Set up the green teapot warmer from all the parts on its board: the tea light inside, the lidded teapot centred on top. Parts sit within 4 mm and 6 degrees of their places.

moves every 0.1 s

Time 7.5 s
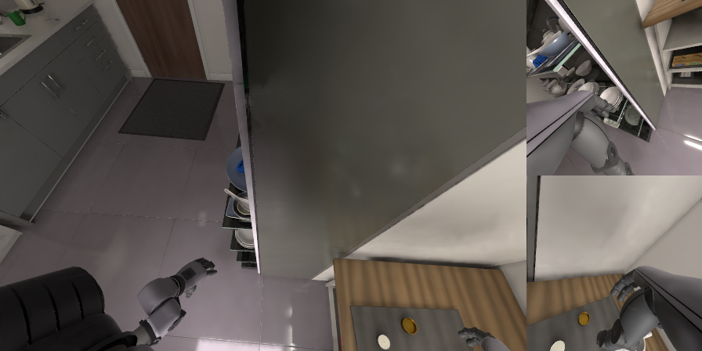C558 R607650230500600500581500558060t515510625i524585626m505584625r489540566l473538560e544651169 L440719273494600493434491425096t515512623i526395624m505394625r484394622l460398603e391625200 E541557

R500480500e500479500 L500479500e500479500
R500480500e500479500 L500479500e500479500
R500480500e500479500 L500480500e500479500
R500480500e499479500 L500480500e500479500
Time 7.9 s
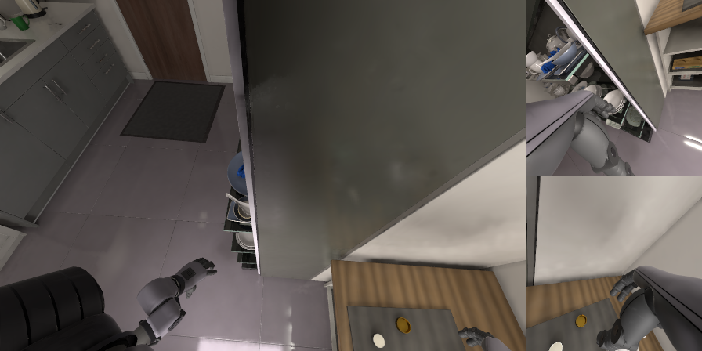C557 R610649230500600500581500559060t515510625i524585626m505584625r489540566l473538560e547649169 L443717272494600493434491425096t515512623i526395624m505394625r484394622l460398603e394623199 E541557

R500479500e500479500 L500479500e500479500
R500480500e500479500 L500480500e500479500
R500479500e500479500 L500480500e500479500
R500482500e498479499 L500482500e501480501
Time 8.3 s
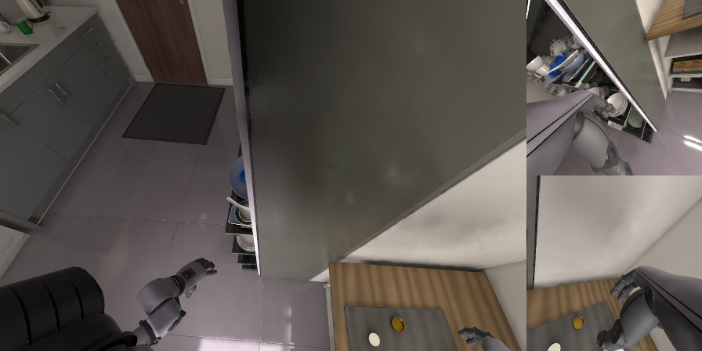C557 R609647229500600500581500559060t515510625i524585626m505584625r489540566l473538560e546649167 L442716271494600493434491425096t515512623i526395624m505394625r484394622l460398603e393623198 E541557

R500487500e496481497 L500487500e502483502
L500494500
hold
hold
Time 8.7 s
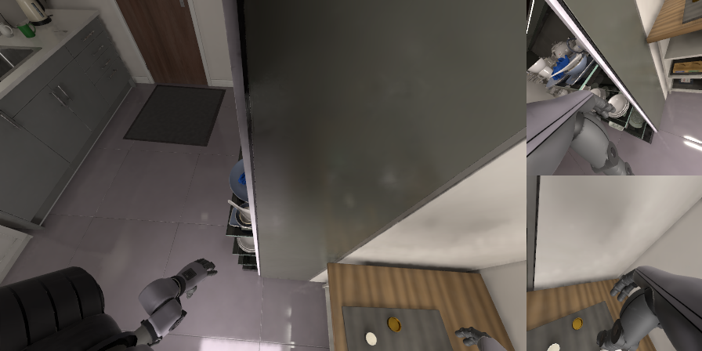C558 R611651234500600500581500559060t515510625i524585626m505584625r489540566l473538560e548651171 L444720275494600493435491424096t515512623i526395624m505394625r484394622l460398603e396626202 E541557

hold
hold
E499500
E487501
E465502
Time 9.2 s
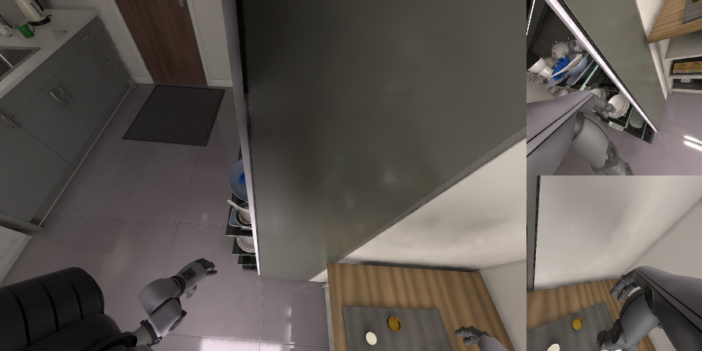C558 R611651234500600500580500559060t515510625i524585626m505584625r489540566l473538560e548651172 L444719275494600493435491424096t515512623i526395624m505394625r484394622l460398603e396625202 E540557

E436504
E406506
E378507
E355508
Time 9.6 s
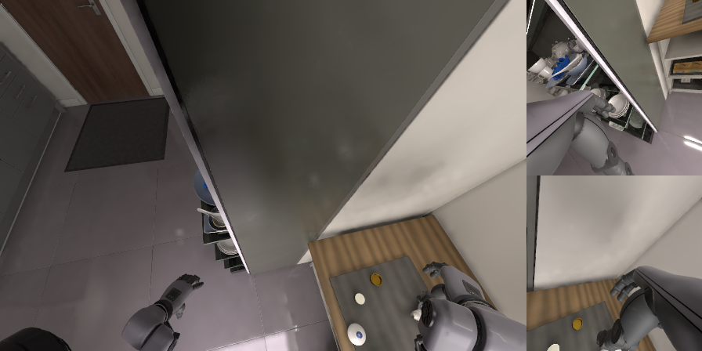C558 R606653260500600500561500579060t515510625i524585626m505584625r489540566l473538560e562653183 L434722254496600492458491410096t515512623i526395624m505394625r484394622l460398603e407628171 E521558

E340509
E332510
E331510
E338510
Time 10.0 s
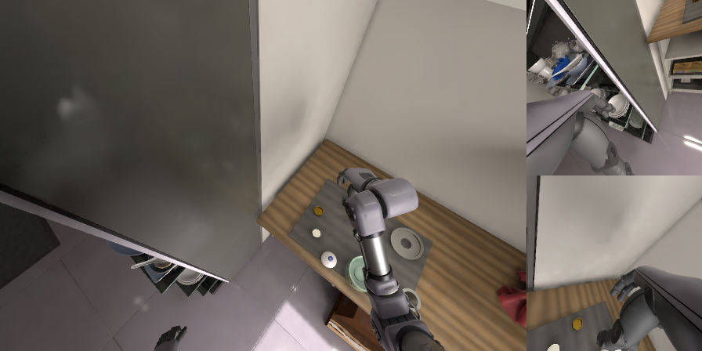C560 R565655323500600500500500600060t515510625i524585626m505584625r489540566l473538560e578655236 L433723212502600491523491403096t515512623i526395624m505394625r484394622l460398603e464629131 E487560

E352509
E372508
E400506
E431504
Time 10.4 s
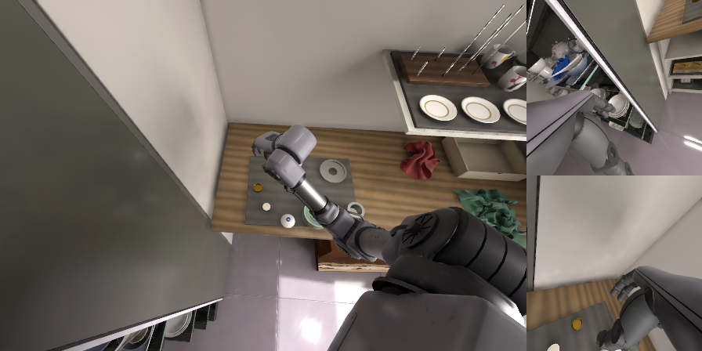C562 R502651345500600500440500580060t515510625i524585626m505584625r489540566l473538560e565651282 L462720178507600494576491435096t515512623i526395624m505394625r484394622l460398603e535626130 E448563

hold
hold
hold
hold
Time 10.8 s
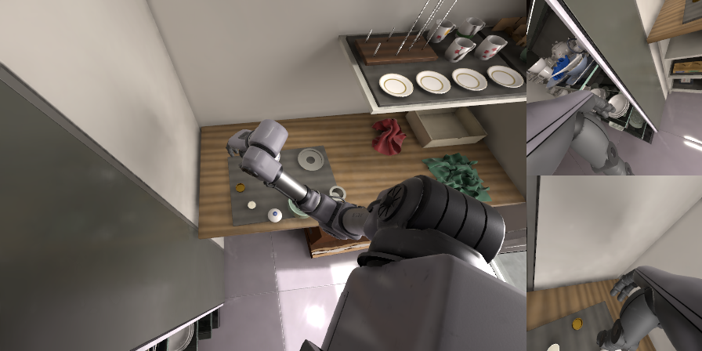C563 R480647342500600500428500570060t515510625i524585626m505584625r489540566l473538560e552647290 L467716170508600495585491448096t515512623i526395624m505394625r484394622l460398603e547622135 E440563

hold
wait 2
R499509502
R497521504
R495536506
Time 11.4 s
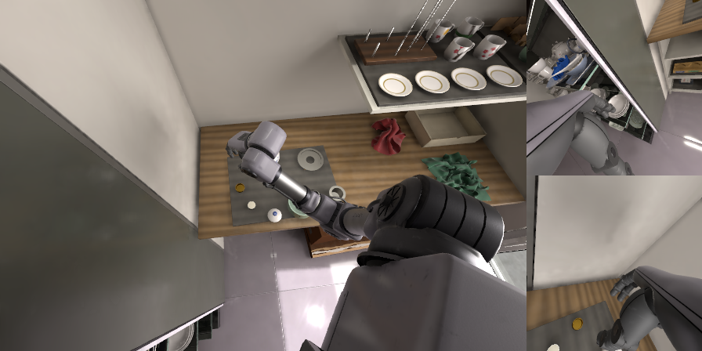C563 R479651343500600500428500569060t515509625i524585626m505584625r489540566l473538560e553647289 L467716170508600495585491449096t515512623i526395624m505394625r484394622l460398603e547622135 E440563

R493547507
R493551508
R493553509
R492554510
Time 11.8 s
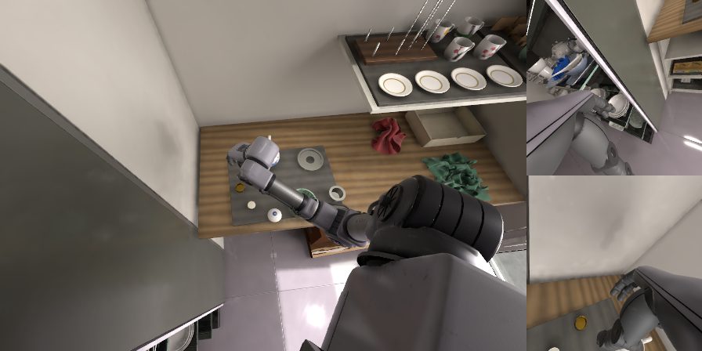C563 R476671346501600499428501569060t515509625i524585626m505584625r489540566l473538560e555648284 L467715170508600495585491449096t515512623i526395624m505394625r484394622l460398603e547622135 E440563

R492554509
R492554509
R492553509
R492554510
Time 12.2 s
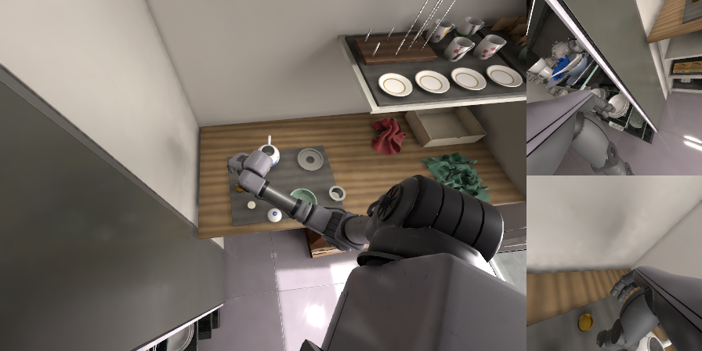C563 R473694350501600499428501569060t515509625i524585626m505584625r489540566l473538560e552649282 L467715170508600495585491449096t515512623i526395624m505394625r484394622l460398603e547622135 E440563

R492552509
R493552508
R493550508
R495539506
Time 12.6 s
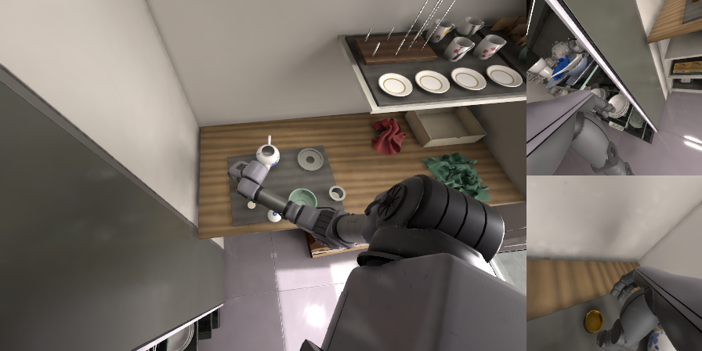C563 R470716354500600499428501569060t515509625i524585626m505584625r489540566l473538560e545648284 L467715170508600495585491449096t515512623i526395624m505394625r484394622l460398603e547622135 E440563

R496527504
R498514502
R499505501
hold
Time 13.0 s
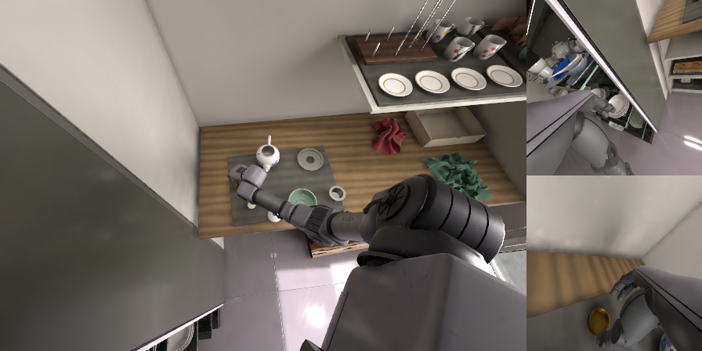C563 R469723355500600500428500569060t515509625i524585626m505584625r489540566l473538560e541647285 L467715170508600495585491449096t515512623i526395624m505394625r484394622l460398603e547622135 E440563

hold
R500507500
R500515500
R500522500
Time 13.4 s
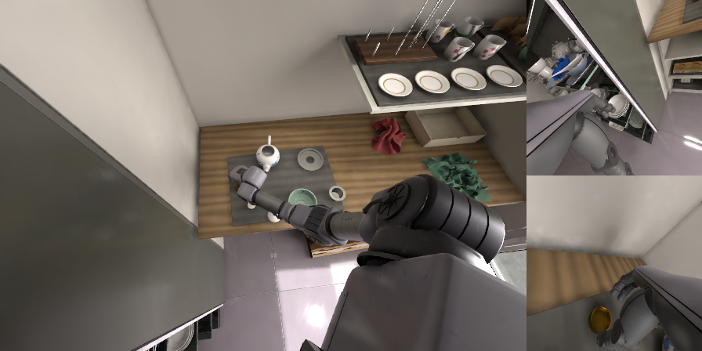C563 R469727355500600500428500569060t515509625i524585626m505584625r489540566l473538560e539647286 L467715170508600495585491449096t515512623i526395624m505394625r484394622l460398603e547622135 E440563

R499524500t500501500m500498500
R500520500t500504500i500496500m500495500
R500513500
R500506500t500504500i500496500m500495500
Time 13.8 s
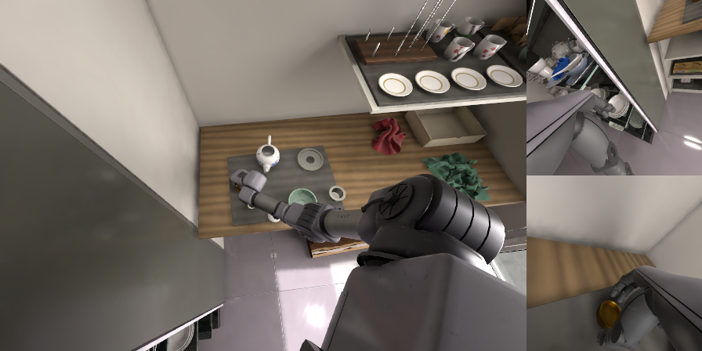C563 R469735355500600500428500569054t515512625i524582626m505581625r489540566l473538560e534646288 L467715170508600495585491449096t515512623i526395624m505394625r484394622l460398603e547622135 E440563

R500502500t500504500i500496500m500495500
Rt500504500i500495500m500495500
Rt500504500i499495500m500495500
Rt500504500i499494500m500495500
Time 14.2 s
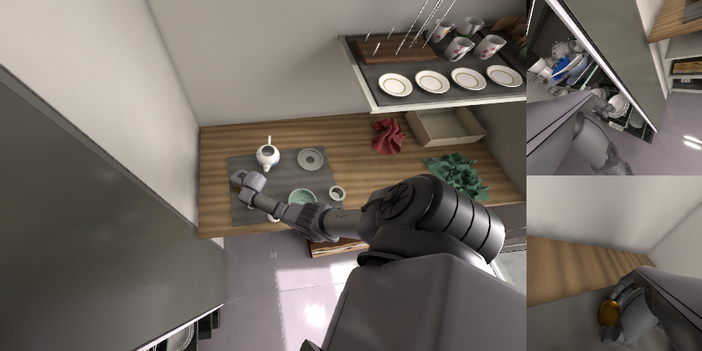C563 R469735355500600500428500569046t515516625i523578626m505575625r489540566l473538560e534646288 L467715170508600495585491449096t515512623i526395624m505394625r484394622l460398603e547622135 E440563

Rt500504500i499494500m500495500
Rt500499500i499493500m500501500
Ri500496500m500501500
Rt500507499i500497499m500497499r500500499
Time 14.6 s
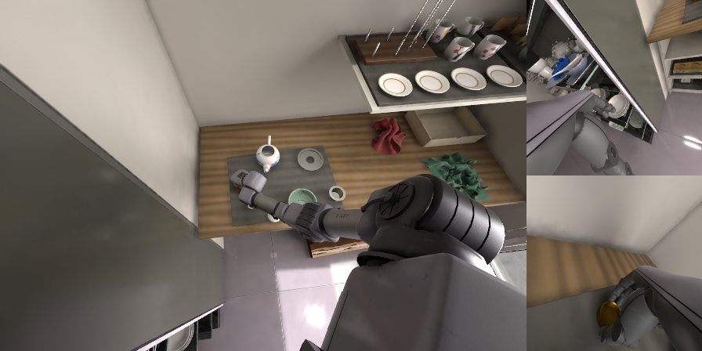C563 R469735355500600500428500569042t515515625i523571626m505574625r489540566l473538560e534646288 L467715170508600495585491449096t515512623i526395624m505394625r484394622l460398603e547622135 E440563

Rt501514498i500496499m500494499r500500497l500500497
Rt500510499i500498499m500496499
R500500501t501510499i500496499m500496499r500500497
Rt501511499i500495499m500495499r500500497l500500498
Rt501511498i500494499l500500498
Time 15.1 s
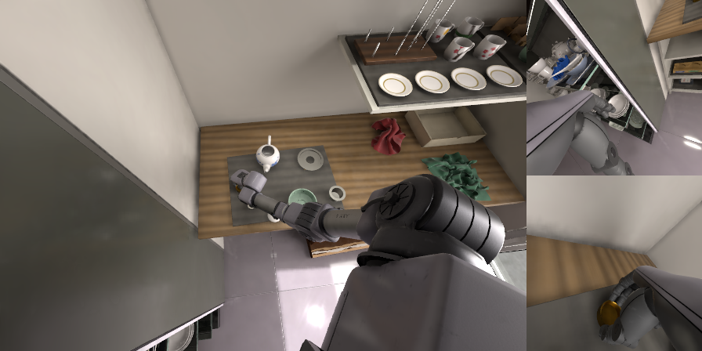C563 R469735355500600500428500569040t515518625i523572626m505573625r489540562l473538556e534646288 L467715170508600495585491449096t515512623i526395624m505394625r484394622l460398603e547622135 E440563

Rr500500497l500500498
Rr500500497l500500498
R501496500l500501498
R502489499500501500500r500501497l500501498
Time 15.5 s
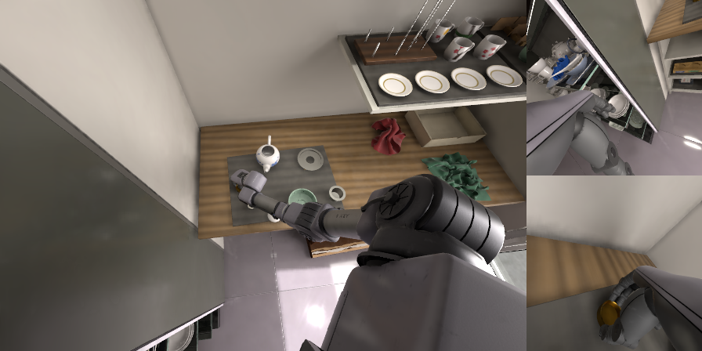C563 R469735355500600500428500569040t515518624i523572626m505573626r489540559l473538554e534646288 L467715170508600495585491449096t515512623i526395624m505394625r484394622l460398603e547622135 E440563

R510480497500502500500
R522473494500504500500m500494498l500501498
R536472490500507500500t501511498r500501499
R543477487500509500500t501513498i499493499m500493498l500501499
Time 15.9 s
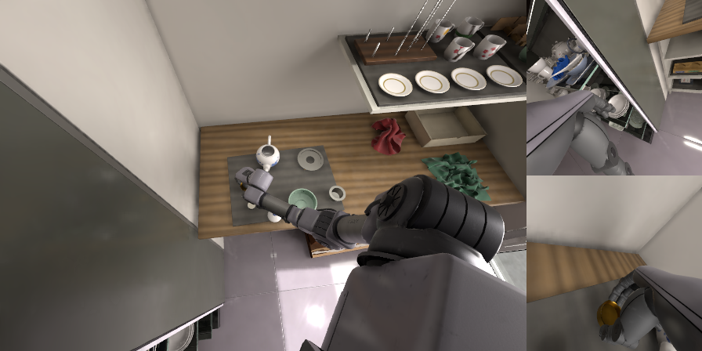C563 R475726353500600500431500573039t515518624i523572626m505573625r488541557l473539552e549649282 L467716170508600496585491449096t515512623i526395624m505394625r484394622l460398603e547622135 E440563

R548481486500510500500t501515498r500502499l500501499
R551484485500510500500i499492498m500493498
R552487485499511500500
R551490485499512500500t501515497
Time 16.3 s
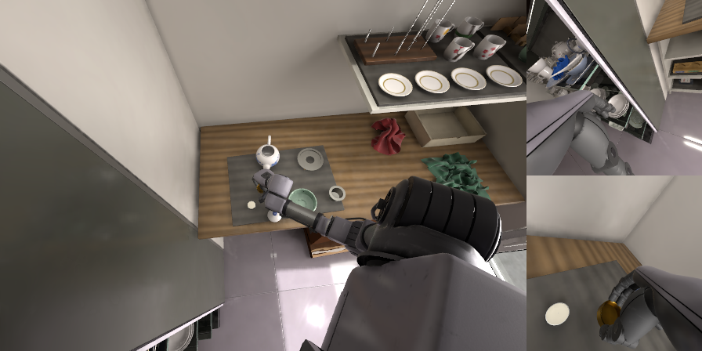C563 R495718347500600501442500582039t515518624i523571626m505573625r488543556l472540551e571647275 L467715170508600496585491449096t515512623i526395624m505394625r484394622l460398603e547622135 E440563

R552491485500512500500
R552492485500512500500
R553494485500511500500
R553495485500511500500
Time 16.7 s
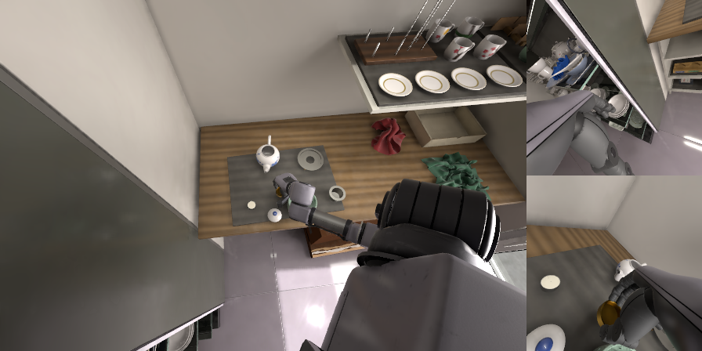C563 R520714340500600500459500591039t515518624i523571625m505573625r488543556l472540551e591640269 L467715170508600496585491449096t515512623i526395624m505394625r484394622l460398603e547622135 E440563

R552499485500510500500
R548503485500508500500
R540509488499506499500t501513498i500494499m500494498
R527514492499504499500t501511498i500495499m500495498
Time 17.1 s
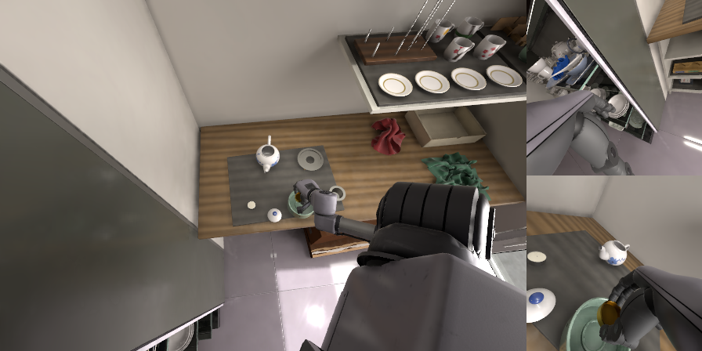C563 R540715333500600500471500596039t515518624i523571625m505573625r488543556l472540551e606630266 L468716170508600496585491449096t515512623i526395624m505394625r484394622l460398603e547622135 E440563

R512512497
R504506498m500495499
hold
hold
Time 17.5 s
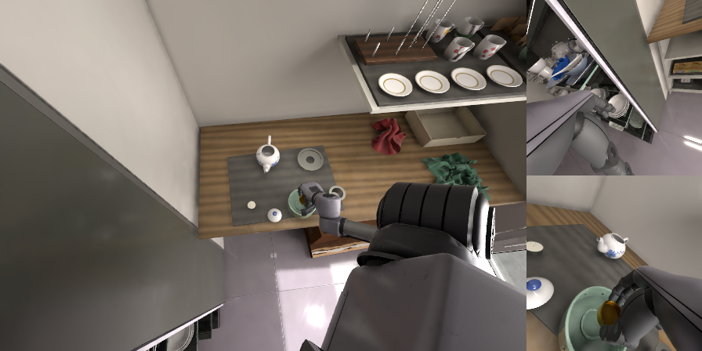C563 R543718333500600500472500596039t515518624i523572625m505573625r488543556l472540551e607630266 L467715170508600495585491449096t515512623i526395624m505394625r484394622l460398603e547622135 E440563

hold
R499509500
R498518499501500500500
R497527499
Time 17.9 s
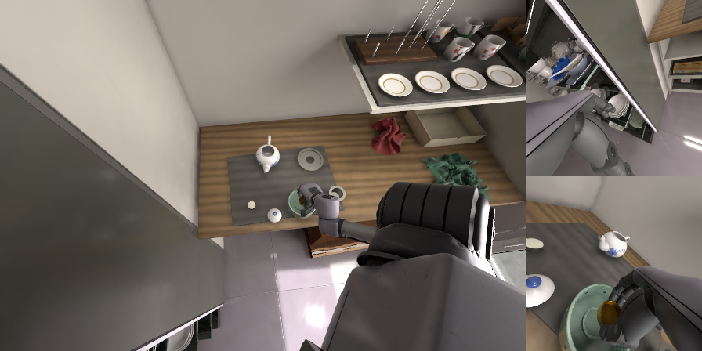C563 R543721332500600500472500596039t515518624i523572625m505573625r488543556l472540551e604632265 L467716170508600495585491449096t515512623i526395624m505394625r484394622l460398603e547622135 E440563

R498530499
R500523500
R501515500t501509499i500495499
R501508501t500503500i500498500m500498500
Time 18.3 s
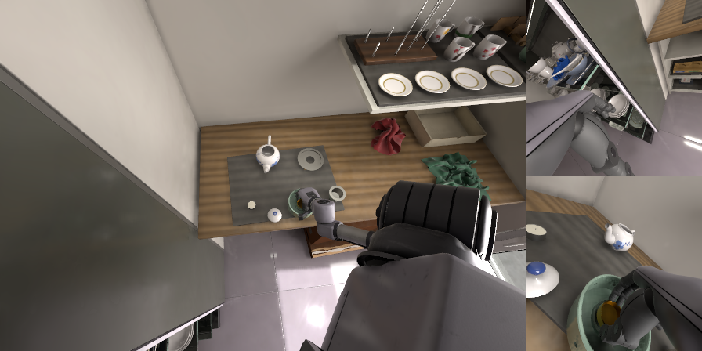C563 R543731332500600501472499596039t515518624i523572625m505573625r488543556l472540551e599636265 L467715170508600495585491449096t515512623i526395624m505394625r484394622l460398603e547622135 E440563

Rt500499500i500501500m500501500
R499500500
Ri500501500m500501500
R500500500t500499500i500501500m500501500
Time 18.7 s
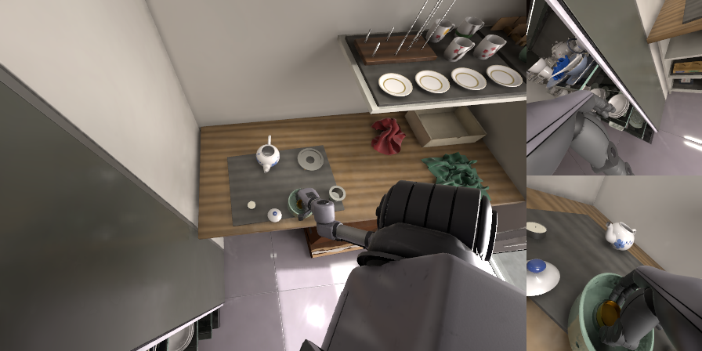C563 R542732332500600501472499596043t515516624i523573626m505574626r488543556l472540551e598636265 L467715170508600495585491449096t515512623i526395624m505394625r484394622l460398603e547622135 E440563

Rt500497500i500503500m500503500
Rt500493500i501508500m500507500r500499503l500499502
Rt500496500r500497506l500499504
Rt500499500r500497506l500499505
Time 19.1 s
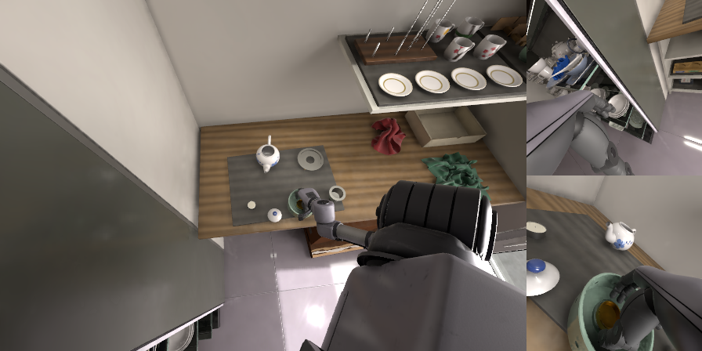C563 R543732332500600501472499596054t515511624i523580626m505580626r488542558l472539552e598636265 L467715170508600495585491449096t515512623i526395624m505394625r484394622l460398603e547622135 E440563

R500498500r500498506l500499505
R500491500r500500505l500499504
R499481500i500499500m500499500l500499504
R494469500500496500500r500500502
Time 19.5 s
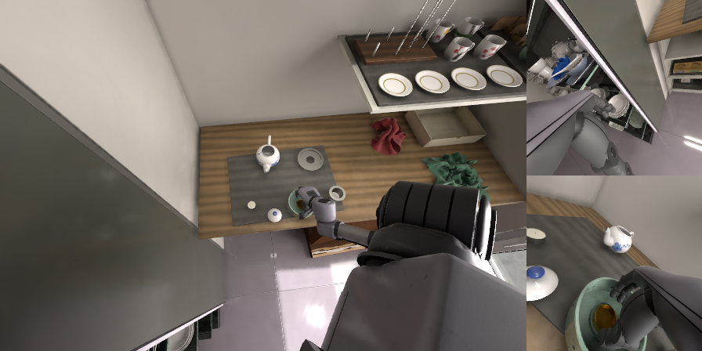C563 R542727332500600501472499596054t515512624i524581626m505581626r489540565l473538559e600635264 L467715170508600496585491449096t515512623i526395624m505394625r484394622l460398603e547622135 E440563

R485462500500492500500
R472470500500488499500
R461482499500484500500
R457493499500482500500
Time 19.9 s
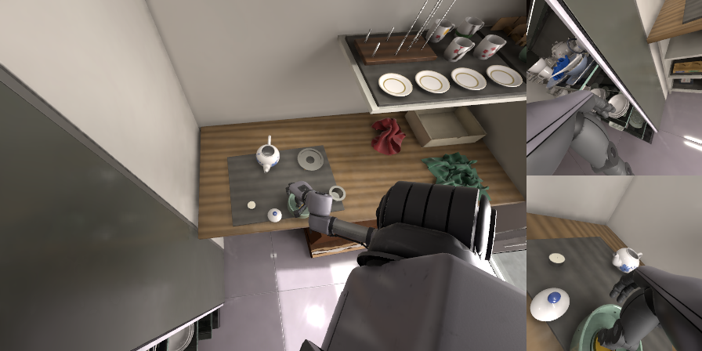C563 R529716332500600501454499589053t515512624i524580626m505581626r489540566l473538560e601634265 L467715170508600495585491449096t515512623i526395624m505394625r484394622l460398603e547622135 E440563

R460498499500482500500
R462500499499482500500
R463502499499482500500
R464503500500483500500
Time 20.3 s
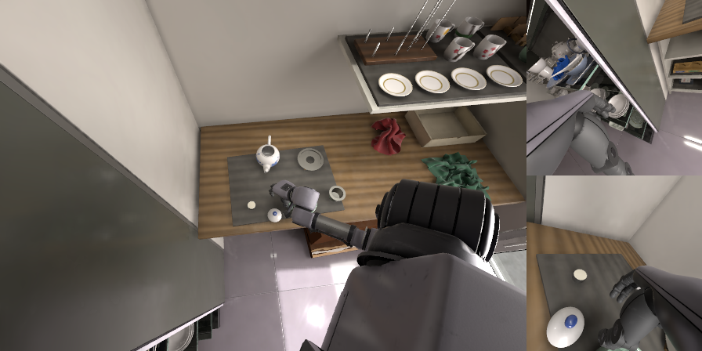C563 R513716332500600500432500574053t515512624i524580626m505581626r489540566l473538560e591640266 L467715170508600495585491449096t515512623i526395624m505394625r484394622l460398603e547622135 E440563

R464504500500482500500
R463505499500482500500
R461505500500483501500
R457507499500483500500
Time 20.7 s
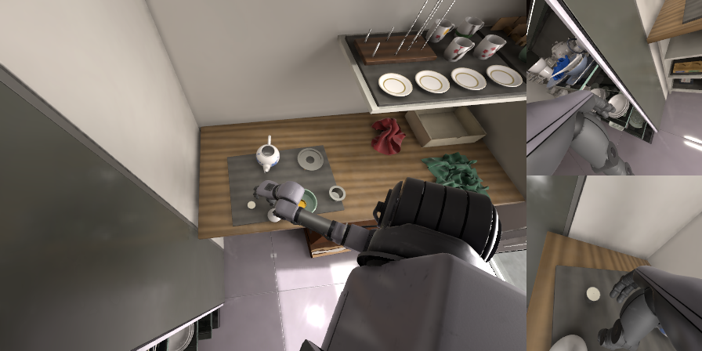C563 R497719332500600501416500554053t515512624i524580626m505581626r489540566l473538560e579646269 L467715170508600495585491449096t515512623i526395624m505394625r484394622l460398603e547622135 E440563

R457508499500484500500
R465508499500488500500
R477508500499493500500
R488505500
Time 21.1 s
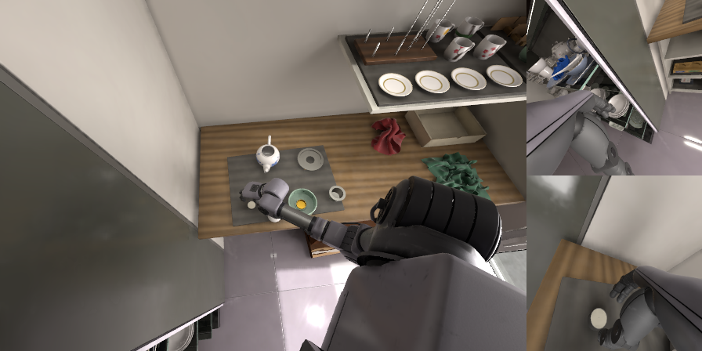C563 R484722332500600500409500541053t515512624i524580626m505581626r489540566l473538560e565649272 L467715170508600495585491449096t515512623i526395624m505394625r484394622l460398603e547622135 E440563

hold
hold
R501500500
R500501500
R501507500
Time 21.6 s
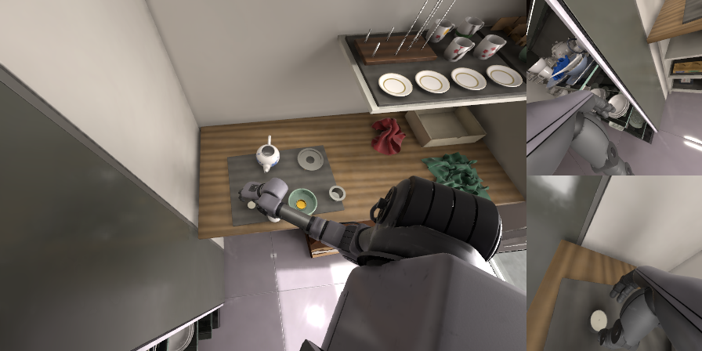C563 R484722332500600500409500541053t515512624i524580626m505581626r489540566l473538560e564649272 L467715170508600495585491449096t515512623i526395624m505394625r484394622l460398603e547622135 E440563

R501515500
R501522499
R500524499t500502500i500498500m500498500
R500521499t500505500i500495500m500495500
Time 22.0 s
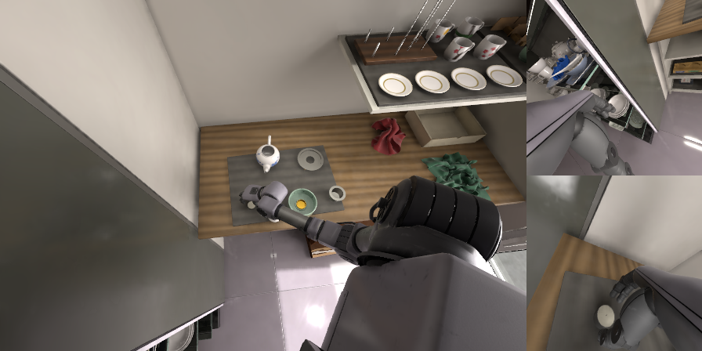C563 R484731331500600499409500541053t515513624i523580626m505580626r489540566l473538560e560649273 L467715170508600495585491449096t515512623i526395624m505394625r484394622l460398603e547622135 E440563

R500513500m500495500
R500506500t500505500i500495500m500494500
Rt500504500i499495500m500494500
Rt500504500i499495500m500494500
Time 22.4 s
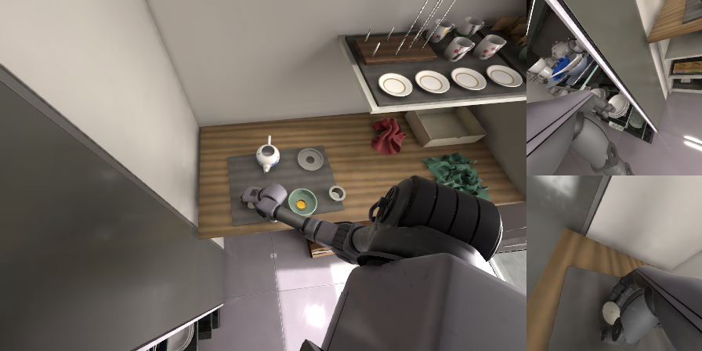C563 R484734331500600500409500541040t515518624i523574626m505573626r489540566l473538560e559650273 L467715170508600495585491449096t515512623i526395624m505394625r484394622l460398603e547622135 E440563

Rt500504500i499494500m500494500
Rt500504500i499494500m500494500
Rt500501500i499494500m500499500
Rt500502499i500498499m500498499
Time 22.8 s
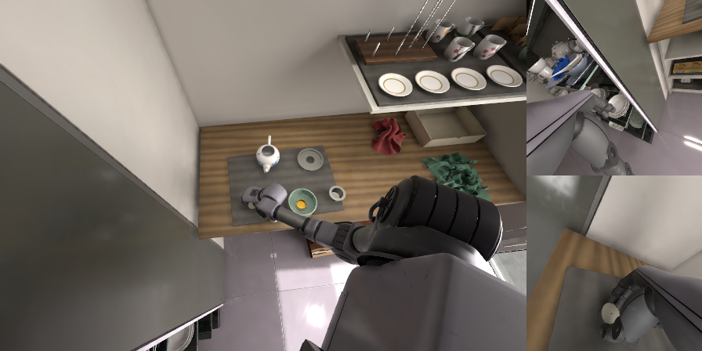C563 R484734331500600500409500541033t515520625i522568626m505568626r489540566l473538560e559650273 L467715170508600495585491449096t515512623i526395624m505394625r484394622l460398603e547622135 E440563

Rt500509498i500497499m500496498r500500499l500500499
R500499500t501512498i500496499m500495498r500500497l500500497
R501491500500501500500
R505481501500504500500i500495499m500495499r500500497
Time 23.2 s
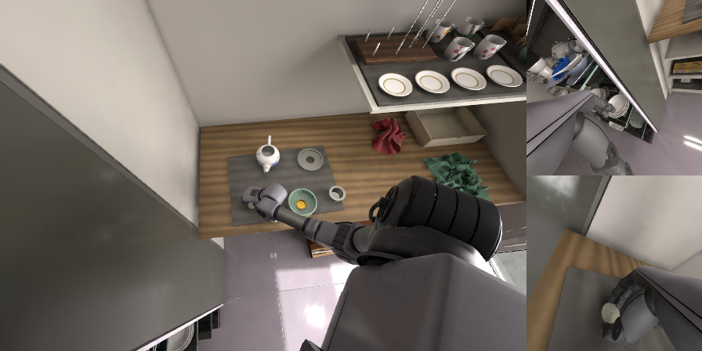C563 R484734331500600500409500541032t515521624i522568626m505568625r489540564l473538558e560649273 L467715170508600495585491449096t515512623i526395624m505394625r484394622l460398603e547622135 E440563

R518472501501509500500m500494498r500500497l500500498
R532468501500514500500t500511498i500494498l500500498
R541472500500517500500t501512498r500500497l500500498
R543478502500519500500t501514498i500494499m500493498r500501497l500500498
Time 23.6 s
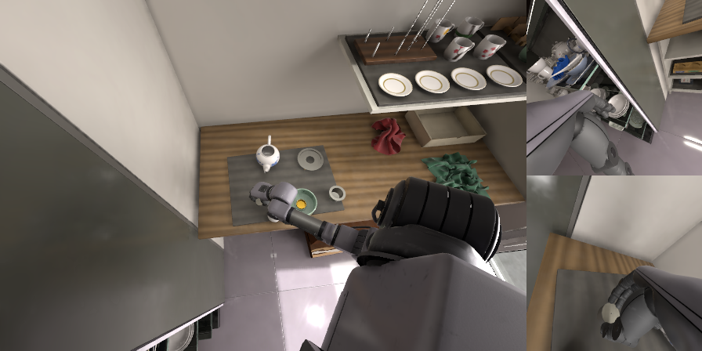C563 R493722332500600500416500554031t515521624i522568625m505568625r489540561l473538555e574647268 L467715170508600496585491449096t515512623i526395624m505394625r484394622l460398603e547622135 E440563

R542485501500519500500t501515497i499493499l500501498
R543488501500520500500r500501498l500501498
R542490501500520500500r500501498l500501498
R542491501500519500500
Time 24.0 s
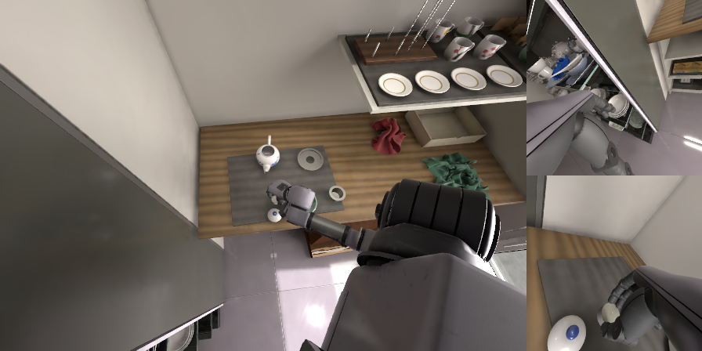C563 R513715332500600500437500578031t515522624i522568626m505568626r488541557l473539553e589641265 L467715170508600496585491449096t515512623i526395624m505394625r484394622l460398603e547622135 E440563

R544492501500519500500
R547494501500520500500m500492497r500501499l500501499
R548498502500519500500
R548504502500516500500
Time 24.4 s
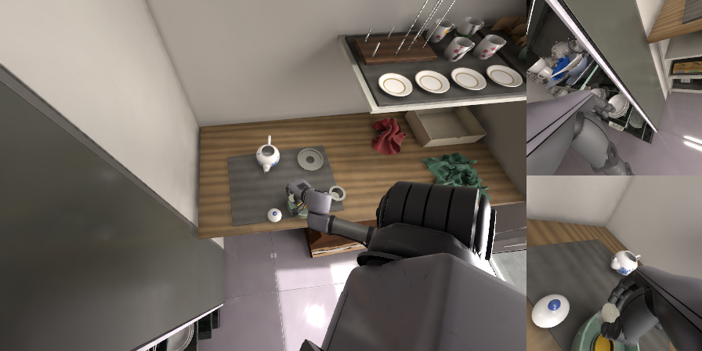C563 R533712332500600500461500592031t515522624i522568626m505568625r488543556l472540551e604632265 L467715170508600496585491449096t515512623i526395624m505394625r484394622l460398603e547622135 E440563

R536511501500511500500
R520515500500507499500
R506510500
R501503500500501500500
